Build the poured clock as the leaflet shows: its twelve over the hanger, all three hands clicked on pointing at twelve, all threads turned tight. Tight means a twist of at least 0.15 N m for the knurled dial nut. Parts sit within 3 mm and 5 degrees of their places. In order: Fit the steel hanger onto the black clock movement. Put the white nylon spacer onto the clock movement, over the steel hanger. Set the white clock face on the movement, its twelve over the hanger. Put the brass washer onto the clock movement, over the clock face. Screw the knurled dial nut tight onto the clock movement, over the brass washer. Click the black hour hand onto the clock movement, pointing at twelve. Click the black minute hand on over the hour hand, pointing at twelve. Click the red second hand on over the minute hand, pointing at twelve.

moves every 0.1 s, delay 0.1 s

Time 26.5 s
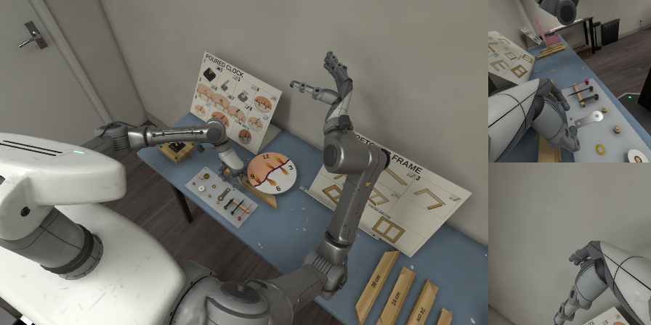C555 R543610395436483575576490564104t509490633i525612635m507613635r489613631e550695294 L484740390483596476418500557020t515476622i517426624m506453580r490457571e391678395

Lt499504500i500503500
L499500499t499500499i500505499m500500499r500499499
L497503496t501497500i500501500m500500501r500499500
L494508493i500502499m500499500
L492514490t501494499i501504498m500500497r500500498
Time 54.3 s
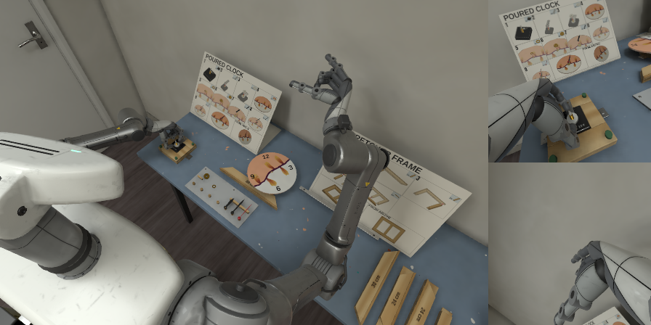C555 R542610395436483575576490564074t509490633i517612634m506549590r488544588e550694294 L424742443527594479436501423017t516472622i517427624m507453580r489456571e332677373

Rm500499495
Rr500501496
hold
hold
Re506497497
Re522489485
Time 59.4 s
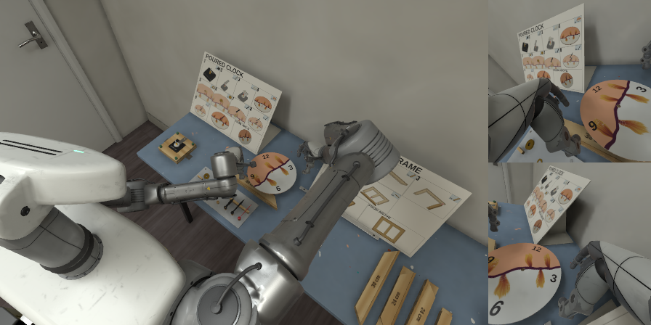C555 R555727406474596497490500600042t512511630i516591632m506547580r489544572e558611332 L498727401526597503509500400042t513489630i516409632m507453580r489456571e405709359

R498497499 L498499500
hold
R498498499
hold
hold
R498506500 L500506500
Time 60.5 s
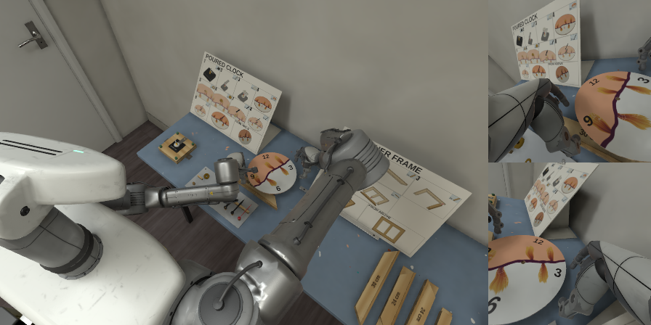C555 R554738407474596497490501600042t512511630i516591632m506547580r489544572e557620334 L500738402525597503509500400042t513489630i516409632m507453580r489456571e405710357

R489502498 L511502500e511496505
R490500498 L507499500
R492499499 L505498500
R492499499i501499500 L504498500499500499500i501501500
Rt500501500 L504498500
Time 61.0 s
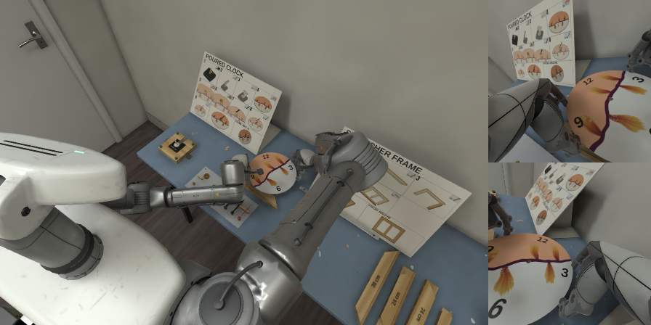C555 R551740406475597498491500600043t512510630i515592632m506547580r489544572e557622334 L504740402525597503509500400043t512489630i515408632m507453580r489456571e408709357

Ri502498500 Li502502500
Ri503498500 Li503502500
Ri503497500
R492499499 Lt500499500i503502501
R492494499i504497500 L502493499i503502501
R490489500500500501500t500502499 L501487499
R484481502i504497501 L495480502500500500500
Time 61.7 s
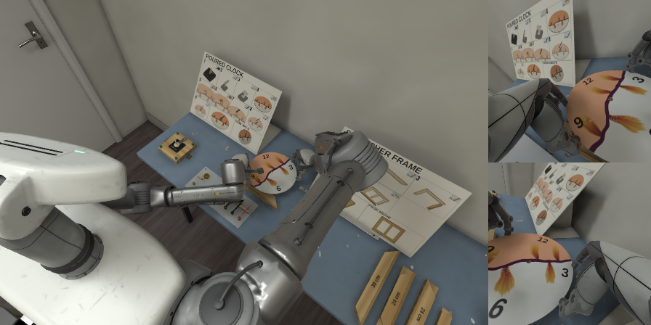C555 R551739406475597498491500600043t512510631i515592631m506547580r489544572e557621334 L504739402525597502510500400044t512490630i515408632m507453580r489456571e408709358

R477477504499500501500i504496501 L487475505500501500500t500498500i504503500
R468477505499502501500 L478475510500503500500e484495514
R461483505499505501500 L471481515500506500500
R455490505500508501500 L466489520500510499500
R451496505500510501500i504495501 L463495524500512499500i504504501
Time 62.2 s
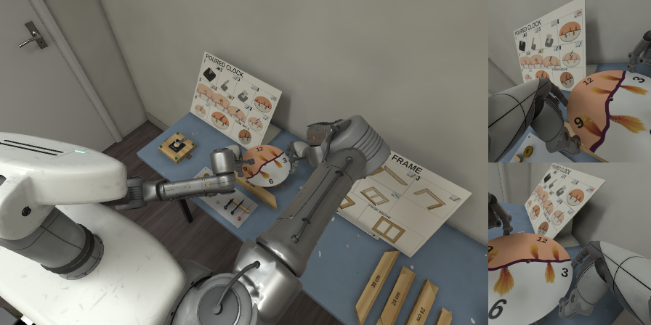C555 R542730409475597499496500600043t512510630i516592632m506547580r489544572e554611336 L495729406524597501506500400043t512490631i516408632m507453580r489456571e401708362

R450499505500511501500i504495500 L462498525500513499500e452491517
R449501504499511501500t500502500 L462499524500513499500t500498499e451487516
R448501504500511501500i504495500 L462498524500513499500e453485514
R448500504500511501500 L463498523500514499500e454484512
R448501504500512501500i503494501 L464498523500514499500i504505500e456481512
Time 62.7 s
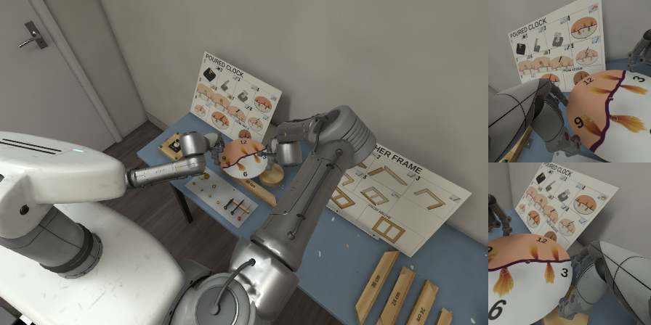C555 R520729412475597504516500599043t512510630i516592632m506547580r489544572e548610340 L474729420524597496486499401043t512489630i516408632m507453580r489456571e376704369

R448500505500511501500i503494500 L465499522500514499500e458479511
R447500505500511501500 L465499522500514499500e461477510
R447500505501511501500t501503500 L466499522500514499500e463475510
R447500505501512501500 L466498521500513499500i504506500e466472510
R448500506501511501500t501503499 L467499520500513499500
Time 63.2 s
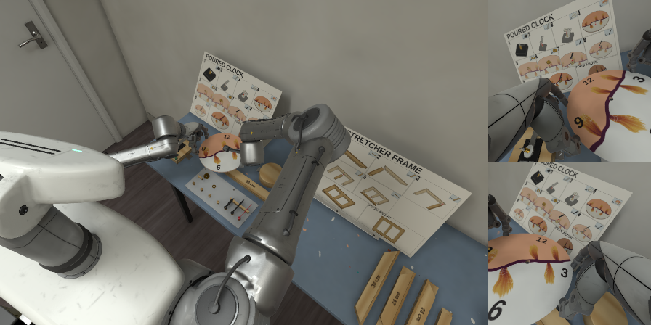C555 R497730416476597509538500593043t512510631i516591632m506547580r489544572e538615346 L454730433522597491464499407043t512489630i516408632m507453580r489456571e354693374

R447500506500511501500 L468499520500514499500
R447500506500512500500 L468499520500514499500
R447499507501512500500 L469498520500514499500i504506500
R446499508501511501500e451515512 L469499519500514499500
R447499508501511501500t501503499 L469499518499514499500
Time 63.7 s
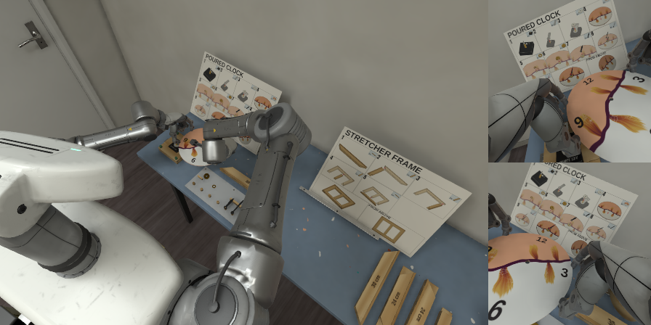C555 R473731419479597514557500582042t512510630i516591632m506547580r489544572e519621354 L435730445520597486444499417043t512489630i516408632m507453580r489456571e338677378

R448499509501511501500e455524506 L470499517499513499500i504507500
R452501509501509500500e463533502 L473499515500510499500
R457501510501506500500e470538499 L475500511500508499500
R463501510501503501500t501504500e474534497 L477502508500506499500t500498500
R468502509i504494501e477530496 L480503504i504507500
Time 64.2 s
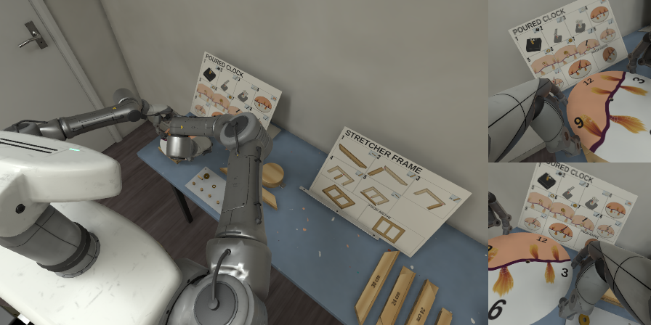C555 R450731423483597518571500571042t512510630i516592631m506547580r489544572e500633356 L417731456518597483431500428043t512490630i516409631m507453580r489456571e332663383

R475502508501500501500e478523496 L485503501
R481501506i504493500e481517497 L490502499
R488499504t501503499e487510498 L497501497
Li504507500
Ri504493500
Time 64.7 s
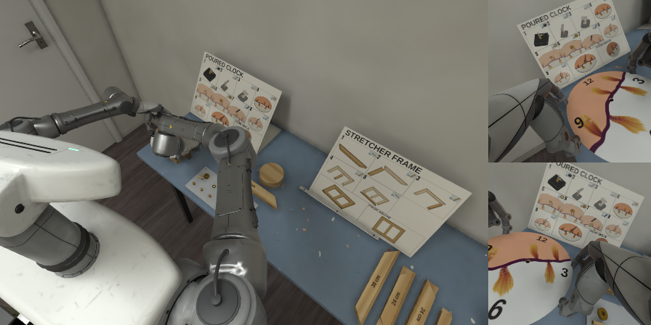C555 R440733426483597518572500569042t512511631i516591632m506547580r489544572e493642355 L408732460518597482429500429043t512490631i516409631m507453580r489456571e330661382

R497498501
hold
L506500493
R498499500500500500500e497507498 L508502493499502499500
R499501499e497511498 L509505492498502499500i504508500
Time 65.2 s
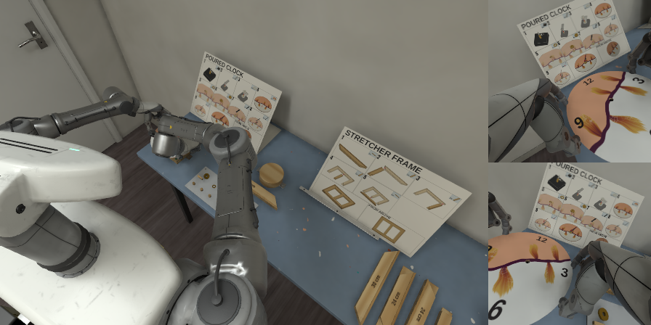C555 R441733427483597518572500569042t512511631i516591632m506547580r489544572e493642355 L408732460518597482429500429043t512490631i516409631m507453580r489456571e330661382

R498504500500500500500e497513496 L508508493i504508501
R497506501i503492501e495514496 L507508493
R497507501i503492500e494514496 L506508493t501497499
R496505500e495513496 L506508493i505508500
R496503501e495512496 L506506493
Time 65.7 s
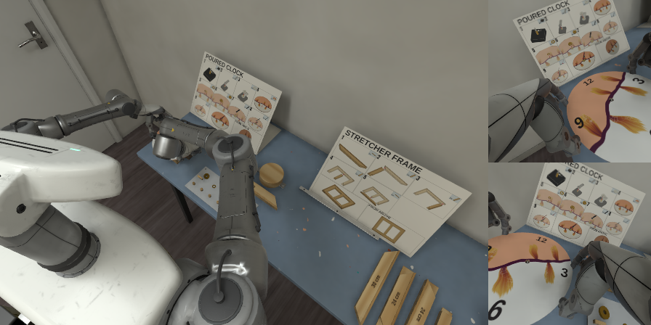C555 R441736426484597517573500569042t512511631i516591632m506547580r489544572e494647354 L409736460518597481429499430042t512489630i516409632m507453580r489456571e332663383

R496502501e495510497 L506503493
Rt501503499
hold
hold
R496499501 L505501493499502499500i504508499
Rt501503499e494507498 L505503493
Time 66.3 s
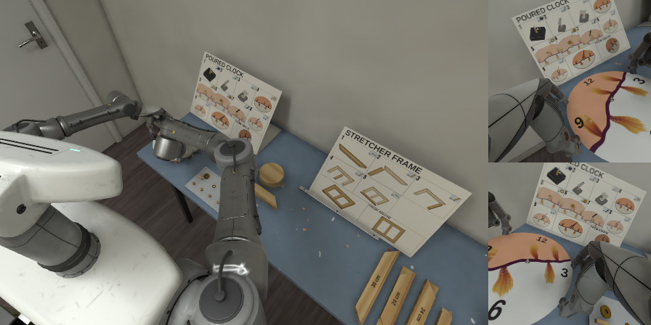C555 R441738426484597517573500568042t512510630i516591632m506547580r489544572e495650353 L409737460518597481429499430042t512489630i516409632m507453580r489456571e333664383

R496501501500499500500 L506504493
R497502501e494511496 L506504493
R496504501 L506505493
R496504501 L506506493
R496504501 L506506493
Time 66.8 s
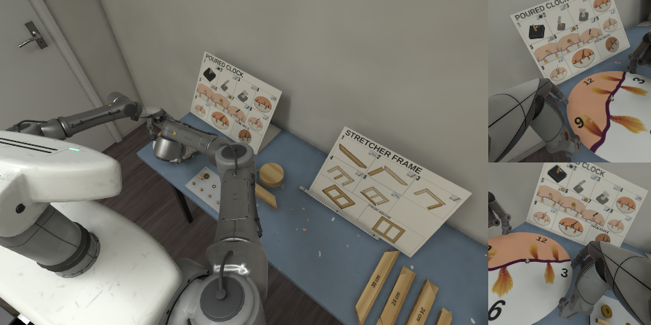C555 R441739426484597517573500568042t512510630i516591632m506547580r489544572e494654352 L409739460518596481429499430042t512489630i516409631m507453580r489456571e333665383

R496503501t501504499 L506505493
Lt500498499
Ri504493500
L505500493
Lt500498500i503507501
hold
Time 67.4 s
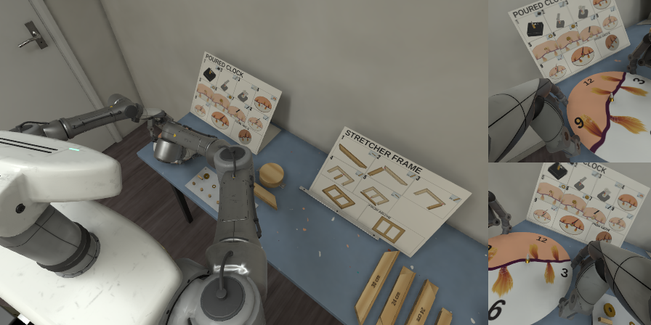C555 R441741426484597517573500568042t512510630i516591632m506547580r489544572e494655351 L409741460518596481429499430042t512490630i516409631m507453580r489456571e334666383

R497498501 L504500495
R498499500500500500500i504494499 L502499497500501500500
R499499499 L501499499500500500500i504507500
R499499498i502494500 L499499500
R502499495 L497499501t500498500
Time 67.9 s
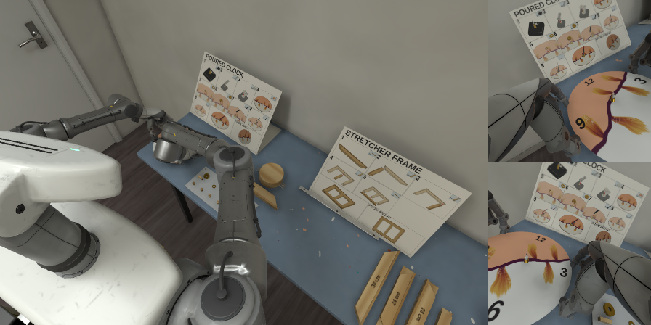C555 R441742426485597517573500568040t513512630i518590631m506547580r489544572e493655351 L408741461518596481429499430040t512489630i518412632m507453580r489456571e334666383

R505497493t500502500i501495500 L495497503i501504499
R507491492t500500501 L493490505t500501500i501502499
R507485492500500499500t499497501i498502500 L493484506i499497500
R506484493i497505501 L495483504t500502500i497494500
R504487494i498505500 L498486501i497494500
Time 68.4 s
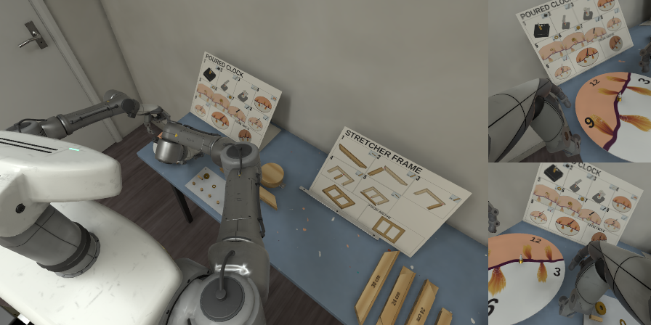C555 R444738423485597517573499568038t513512630i518586632m506547580r489544572e498653352 L405738464518596481429500430039t513489630i519414632m507453580r489456571e334664384

R503492497i499503500 L499491500
hold
hold
hold
hold
R500498498
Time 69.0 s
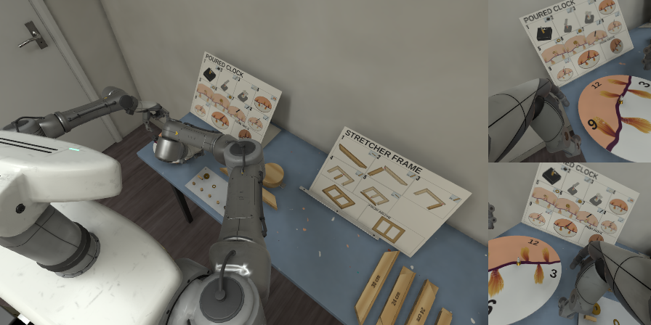C555 R445736422485597517573500568041t512511630i516590632m506547580r489544572e500651352 L404735464518596480429499430042t512489630i517409632m507453580r489456571e334662384

R500498497 L501498497
R501498497 L502498497
hold
hold
hold
R504491496
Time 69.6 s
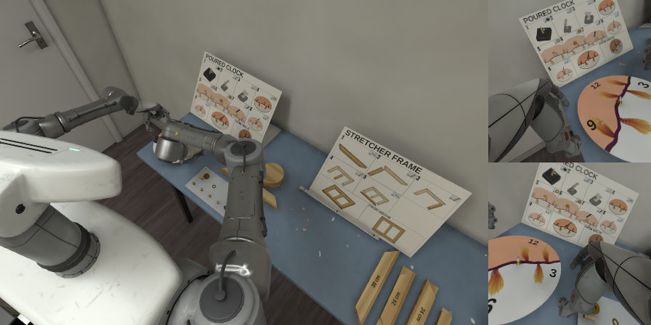C555 R445735422485597517573500568041t512511630i516590632m506547580r489544572e501650353 L405735464518596480429499430042t512489630i517409632m507453580r489456571e333662384

R508483492
R518472484501500499500
R526467476501499498500e536480500
R535472468502499496500
R540481463502498494500
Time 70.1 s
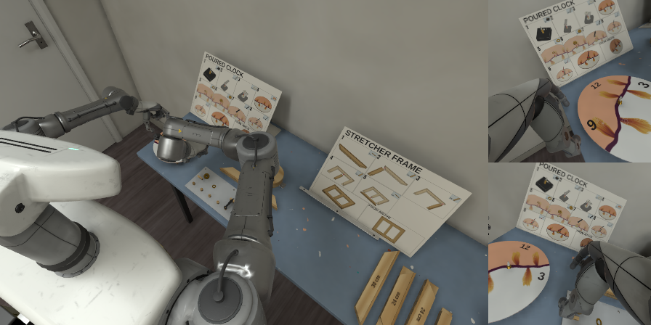C555 R451725416486597518573498569041t512511630i516590632m506547580r489544572e511643353 L405735464518596480429499430042t512489630i517409632m507453580r489456571e333662384

R543487461502498492500
R543489460503499491500
R543489460503499491500 L500499498
R543489460503499491500e531487489
R544489460503499491500
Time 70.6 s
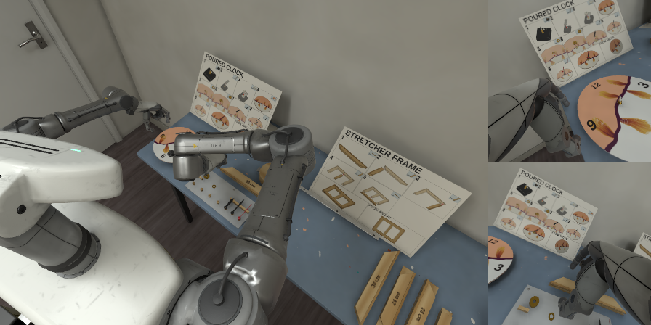C555 R472718397498597524570484570041t512511630i516590632m506547580r489544572e530633349 L405735464518596480429499430042t512489630i517409632m507453580r489456571e333663384

R544490460503498492500e523479490
R544490460503498492500e515468494
R543489460502499491500e504461499 Le503501501
R543489460502499491500e497459501
R543489460503499491500e499469499
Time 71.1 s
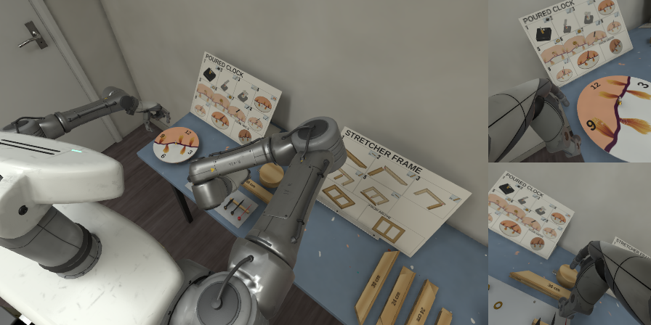C555 R495713378510595530564471571041t512511630i516590632m506547580r489544572e541620345 L405735464518596480429499430042t512489630i517409632m507453580r489456571e333663384

R544489460503499491500e498474499
R545490460503499491500e498481499
R544489460503499491500e495484501
R543490460503499491500e489491504
R543490460503499491500e487496506
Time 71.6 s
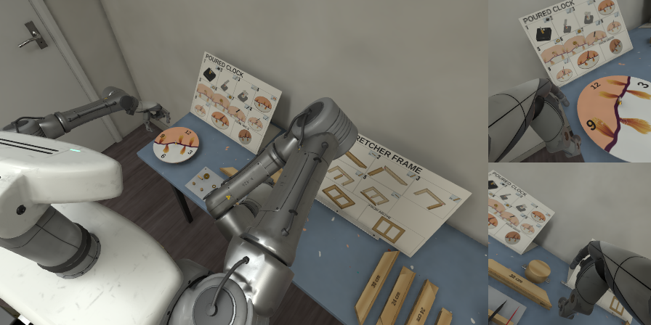C555 R518707358522591536557458571041t512511630i516590632m506547580r489544572e540608344 L405735464518596480429499430042t512489630i517409632m507453580r489456571e333663384

R544490460504499491500e481503511
R536492468503500493500e475507513
R519495483502501495500
R506498494
hold
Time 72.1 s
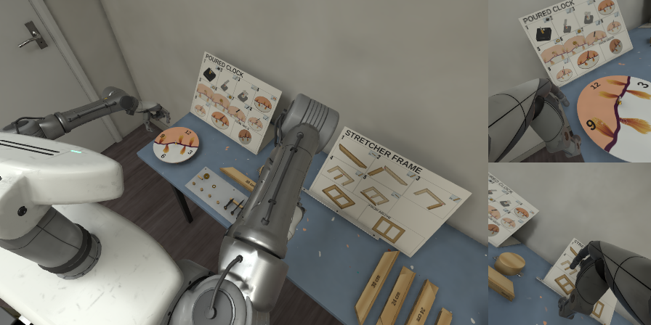C555 R536702342531586542550448569041t512511630i516590632m506547580r489544572e532609348 L405735464518596480429499430042t512489630i517409632m507453580r489456571e333663384

hold
hold
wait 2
R501501499
hold
R501501498
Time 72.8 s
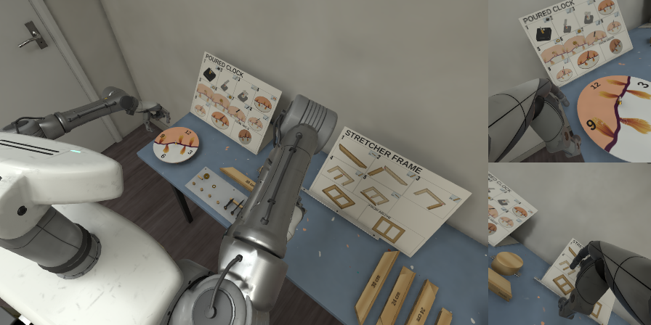C555 R536703342533585541550447569041t512511630i516590632m506547580r489544572e532610349 L405735464518596480429499430042t512489630i517409632m507453580r489456571e333663384

R500500498
hold
hold
L502499497501500501500
L504499494
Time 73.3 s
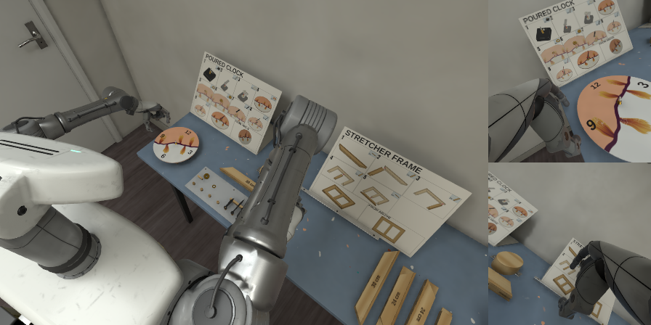C555 R536703342533585541550447569041t512511630i516590632m506547580r489544572e532610349 L405735464518596480429499430042t512489630i517409632m507453580r489456571e333663384

L507499491502500502500
L508500490502500502500
L509500490502500502500
L509500490502500502500
L509500490503500502500
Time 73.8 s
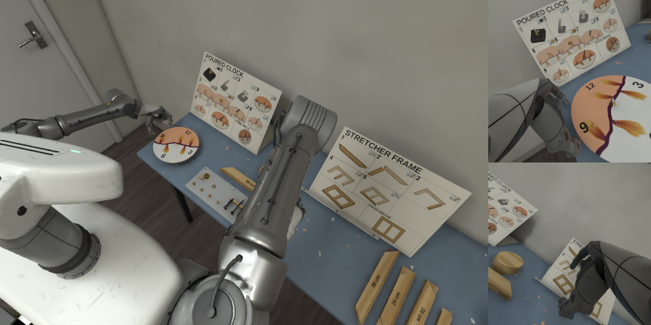C555 R536703342532585541550447569041t512511630i516590632m506547580r489544572e532610349 L408735460515597484429499430042t512489630i517409632m507453580r489456571e332663383

L509501489503500502500
L509501489502500502500
L509500490502500502500
L509500490502500502500
L509500490502500502500e502503499
